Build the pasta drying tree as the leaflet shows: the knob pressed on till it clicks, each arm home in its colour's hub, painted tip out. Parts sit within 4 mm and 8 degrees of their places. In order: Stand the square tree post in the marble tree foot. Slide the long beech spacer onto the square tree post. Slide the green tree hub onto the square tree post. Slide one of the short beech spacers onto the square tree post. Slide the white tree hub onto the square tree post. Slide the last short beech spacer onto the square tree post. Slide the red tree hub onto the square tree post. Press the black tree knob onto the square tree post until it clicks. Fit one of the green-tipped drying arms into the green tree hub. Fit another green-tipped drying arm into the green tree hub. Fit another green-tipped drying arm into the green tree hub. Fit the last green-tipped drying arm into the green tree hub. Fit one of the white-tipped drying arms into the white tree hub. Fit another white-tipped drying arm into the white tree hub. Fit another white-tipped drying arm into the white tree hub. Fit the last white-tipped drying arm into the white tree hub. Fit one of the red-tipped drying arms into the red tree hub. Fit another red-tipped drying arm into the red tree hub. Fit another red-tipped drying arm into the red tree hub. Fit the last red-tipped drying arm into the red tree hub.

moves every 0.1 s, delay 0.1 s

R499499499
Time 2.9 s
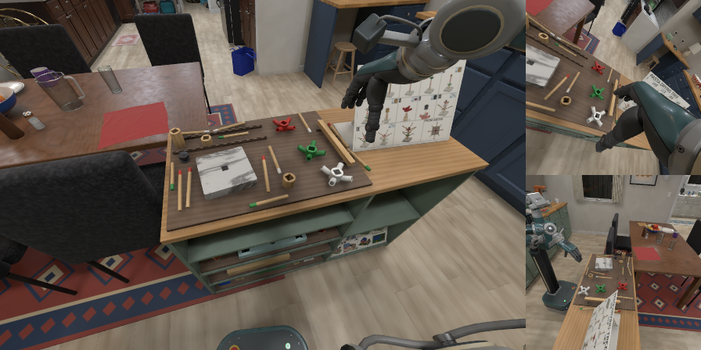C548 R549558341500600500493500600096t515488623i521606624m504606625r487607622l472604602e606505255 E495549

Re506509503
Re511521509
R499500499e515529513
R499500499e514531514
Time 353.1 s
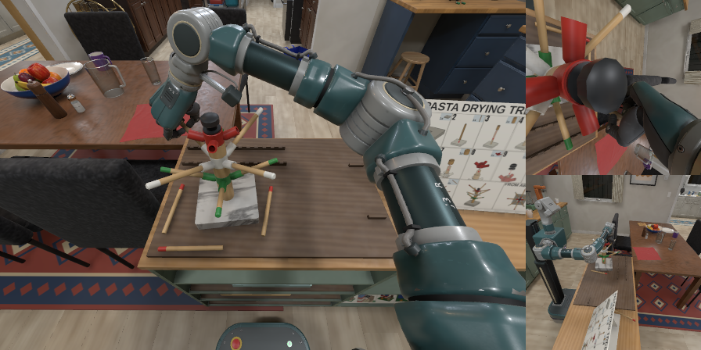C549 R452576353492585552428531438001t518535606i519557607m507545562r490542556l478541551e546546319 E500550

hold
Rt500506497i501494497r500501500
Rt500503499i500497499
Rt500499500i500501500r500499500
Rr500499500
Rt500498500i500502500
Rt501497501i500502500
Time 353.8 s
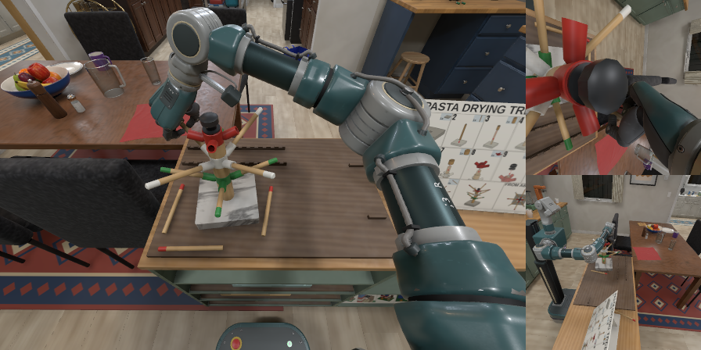C549 R452576353492585552428531438003t517534606i518558608m507545562r490542556l478541551e546546319 E500550

Rt500495500i499505499m500500501l500500501
Rt500495500i499506500m500499505r500498503l500499503
Rt500497500m500498507r500499506l501497504
Rm500498507r500499505l501498505
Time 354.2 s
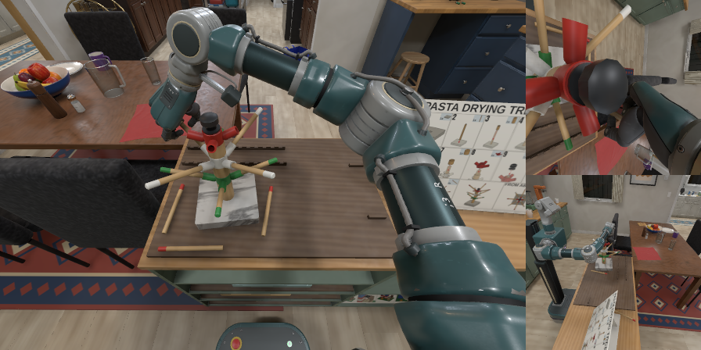C549 R452576353492585552428531438010t517529606i518563607m507545564r490541557l478541552e546546319 E500550

R500499498m499499507l500499503
R505487495500502500500r500500502l500500502e505490499
R511473491499505500500r500500502l500500502e511481497
R525467499497512499500e516479496
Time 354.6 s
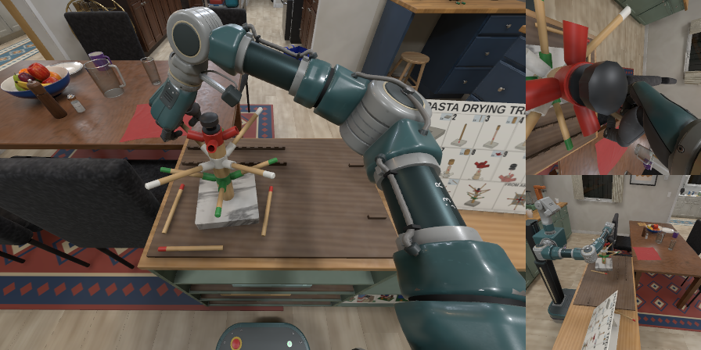C549 R453575353492585552427531439011t518528607i517565608m506543573r490540562l478539556e547545319 E500550

R538474513494520499500r500500502l501500502e522486495
R546482527492526499500m500500501r500500502e523490495
R546488531491529499500l500500502e520491495
R543491531491530498500r500500502e515490495
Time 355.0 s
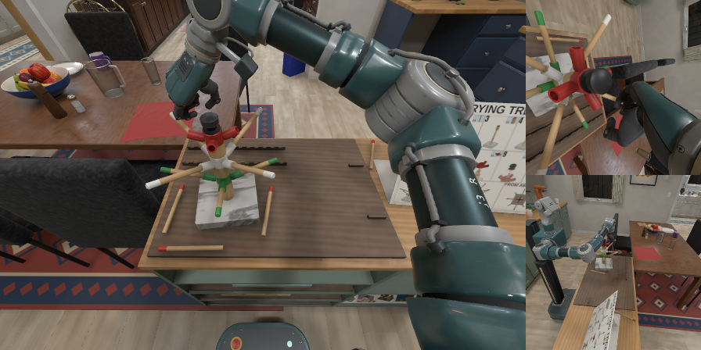C549 R467564357505589546414528456011t518528607i517566608m506543573r490540565l479539558e555538317 E500550

R540491530491531499500l500500501
R539491529492532499500
R538492529492533500500m500501500
R537492528492533500500
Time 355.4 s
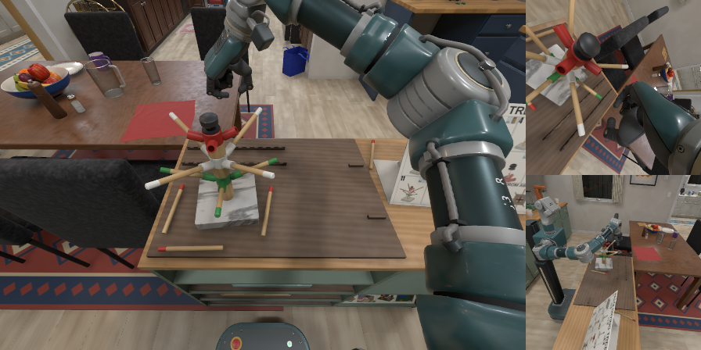C549 R485561369522593528403525493011t518528607i517566608m506543574r490540566l479539560e560534315 E500550

R537493527493534500500
R536493526493534500500
R536494525494534500500e498490498
R535496524494534500500e497490497
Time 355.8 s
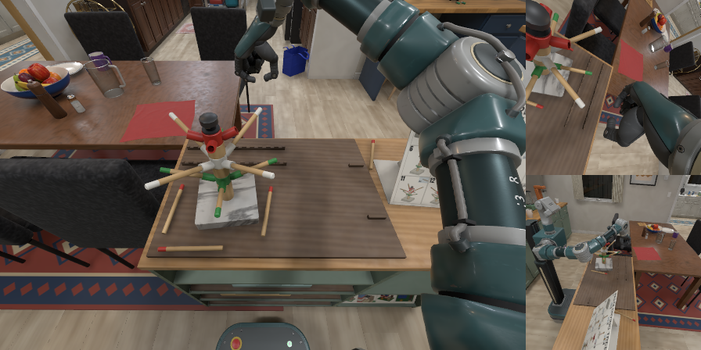C549 R501558379530595506410526536011t518528607i517566608m506544574r490540566l479539560e562532313 E500550

R536498523496534500500
R537501520496535501500
R538505518496535501500
R538509515497535501500
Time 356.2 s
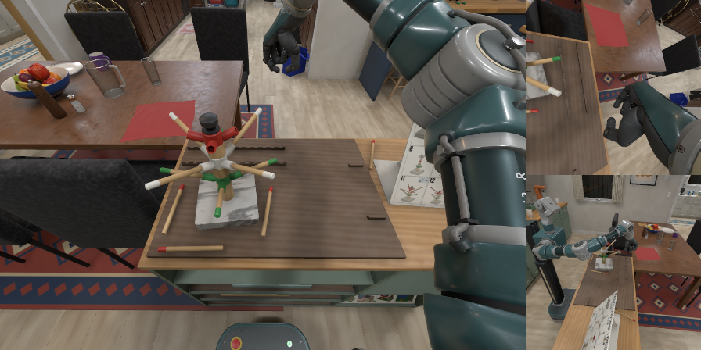C549 R515557388526595485436529571011t518528607i517566608m506544574r490540566l479539560e561529313 E500550

R537513513498535501500
R537516509499535501500
R537518507500535501500e515505497
R535521504500535500500e516505495
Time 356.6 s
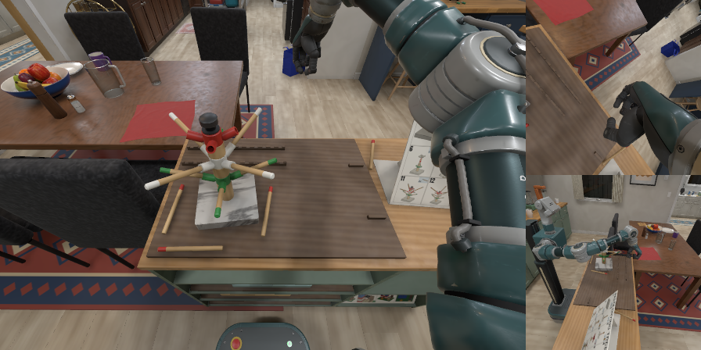C549 R531562393513595472477530592011t518528607i517566608m506544574r490540566l479539560e565530312 E500550

R534522502501535500500
R533524500502535500500
R534525499503535500500
R533525499503535500500
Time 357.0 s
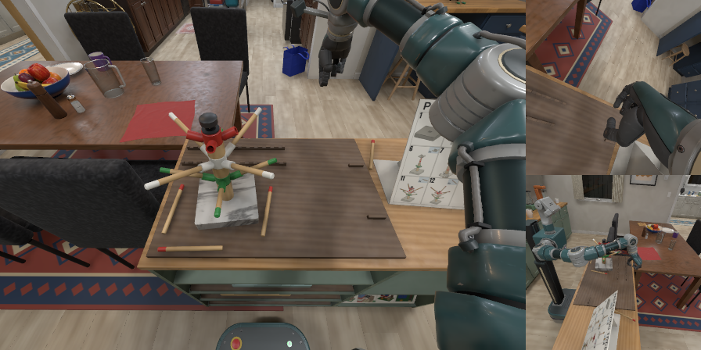C549 R544571395498596471523529593011t518528607i517566608m506544574r490540566l479539560e573533310 E500550

R533526499504536500500e513508496
R533526499505535499500
R534526498506535498500
R535527497507534498500
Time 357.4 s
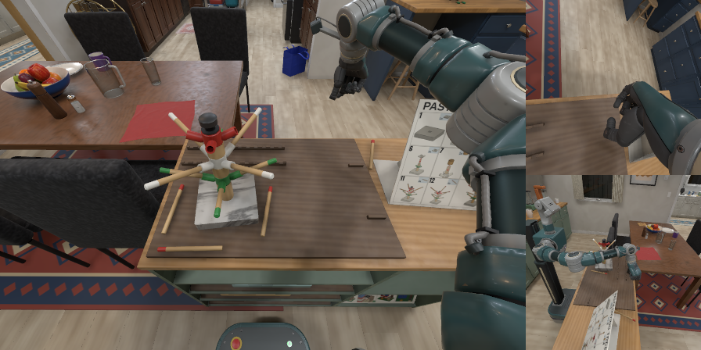C549 R558581395486597481564524573011t518528607i517566608m506544574r490540566l479539560e579536307 E500550

R535528498508534497500
R536528498508533497500
R536529498509533496500
R537529498510532495500e502515501
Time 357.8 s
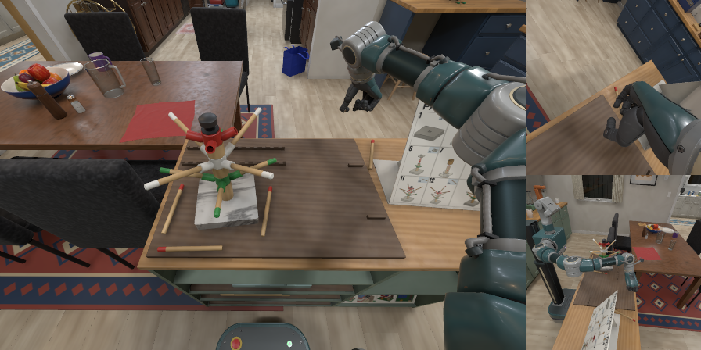C549 R572593395484599499591515538011t518528607i517566608m506544574r490540566l479539560e584542306 E500550

R537531498510532494500e497514503
R539532498511530494500
R540534499512529493500
R540536499511526493500
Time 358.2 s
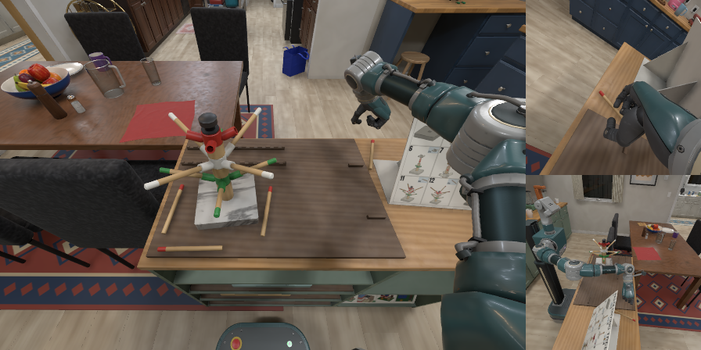C549 R588605396495598518600505496011t518528607i517566608m506544574r490540566l479539560e584548306 E500550

R537538499510523493500
R526537499508517495500
R514533499505510497500
R503521499502504498500
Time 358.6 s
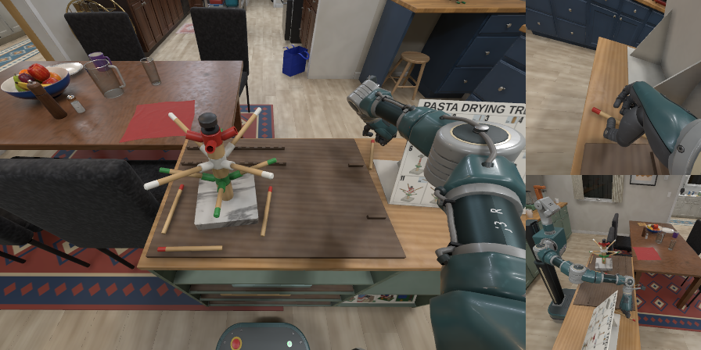C549 R604620396511595530594500466011t518528607i517566608m506544574r490540566l479539560e580558308 E500550

R500508498
hold
hold
hold
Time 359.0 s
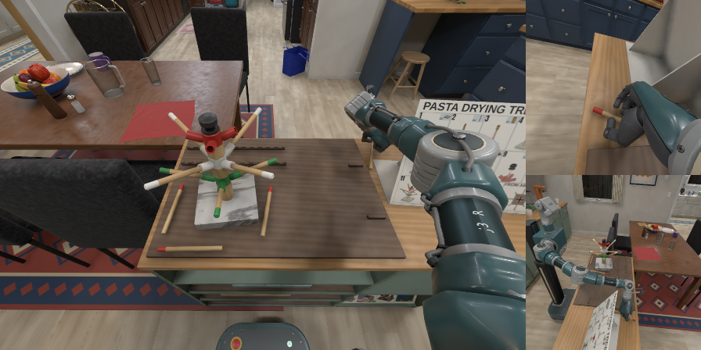C549 R605626397514594532593499462011t518528607i517566608m506544574r490540566l479539560e578562309 E500550

hold
hold
R498498498
hold
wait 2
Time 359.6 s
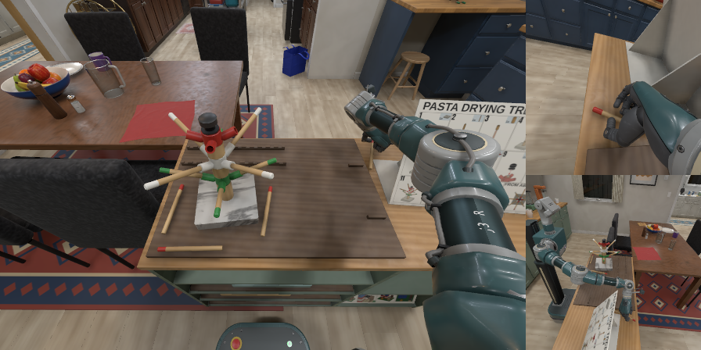C549 R605626397514594532593499462011t518528607i517566608m506544574r490540566l479539560e578562309 E500550

R500508498
R501515498
R500518498500501500500
R500513498
R499507497
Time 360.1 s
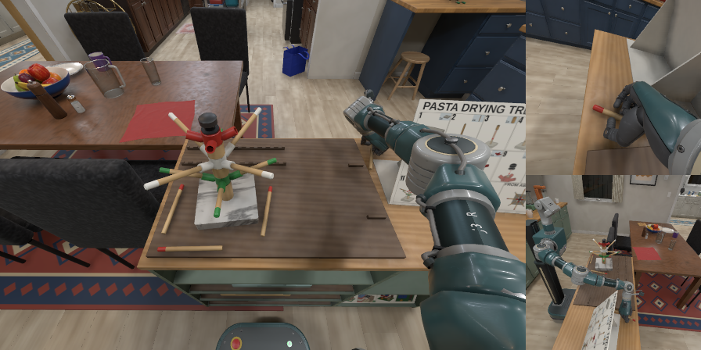C549 R605631397514594531592499462011t518528607i517566608m506544574r490540566l479539560e577565310 E500550

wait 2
Rt499500500
hold
Rt499505500i500495500
hold
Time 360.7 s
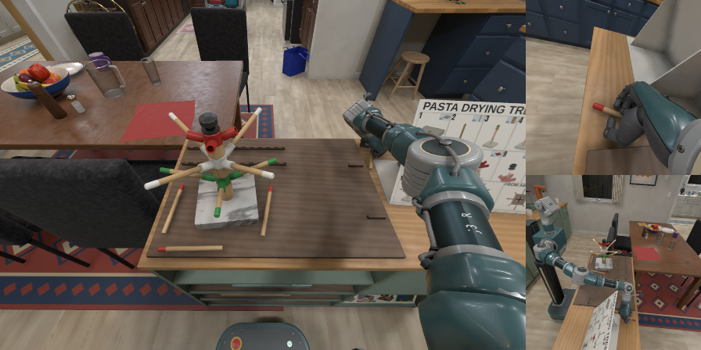C549 R605632396514594532592499461011t518528606i517565608m506544574r490540566l479539560e576566310 E500550

hold
Ri501495500
Ri501495500
Rt500502500
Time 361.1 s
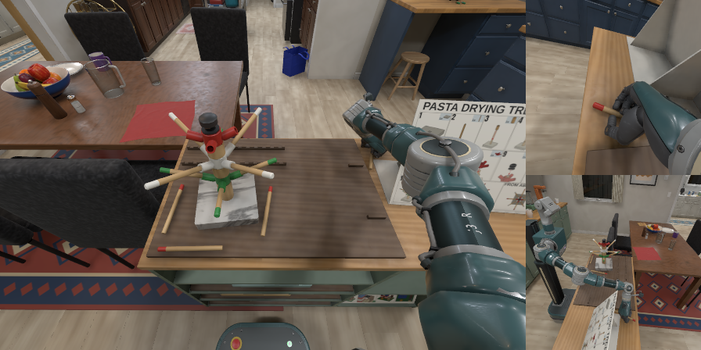C549 R605632396514594532592499461004t518533606i518560608m506544574r490540566l479539560e576566310 E500550

Rt500503500i500495500
Rt500500499i500499499r500500499
Rt500503498i500496498m500500498r500500497l500501498
Rt501506497i501494496m500500497l501500497
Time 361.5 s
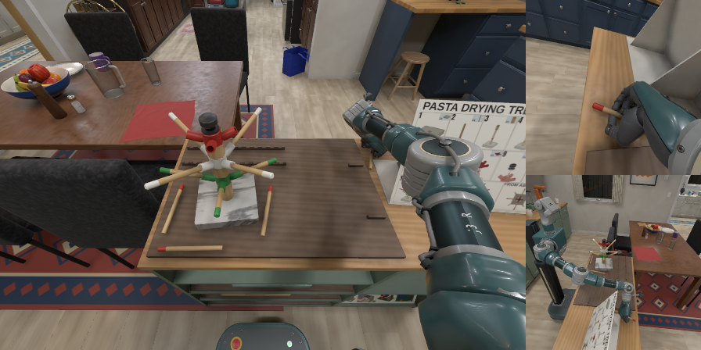C549 R605632396514594532592499461002t518533606i519557608m506544574r490540566l479539560e576566310 E500550

Rm500500497r500500497
Rt500507497i501493497m500500497r500500497l501500497
Rt500507497m500500497r500500497
R499500499m500500497r500500497l500500498
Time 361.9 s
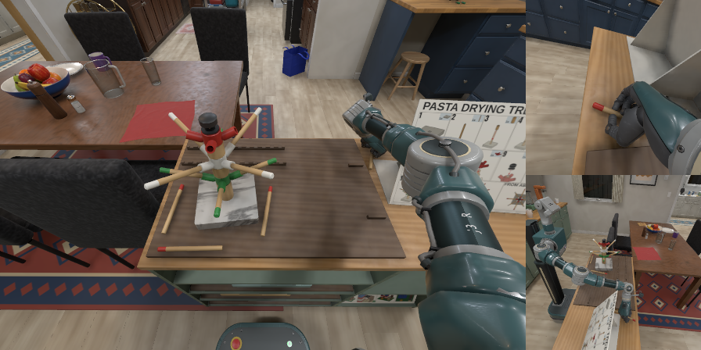C549 R605632396514594531592499461000t518535605i519556607m506544570r491540562l479539556e576566310 E500550

Rm500500497r500500497l500500498
hold
R499499498m500500497r500501497l500501498
R499491498500499500500
